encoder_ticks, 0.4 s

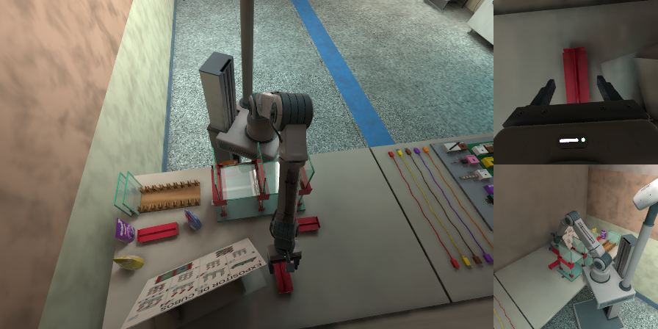R joints 56 44 -8 101 29 12 -29, 354 -540 924, 21 -35 -91, -85 -52 0, 82. Torso joints 594. Base. Camera 278 -688 1825, -21 48 -85, 92 39 -1
2686,2550,1959,3197,2380,2187,1715,82,594,0,0,2048

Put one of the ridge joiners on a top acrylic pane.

2703,2570,1980,3197,2382,2170,1706,82,594,0,0,2048
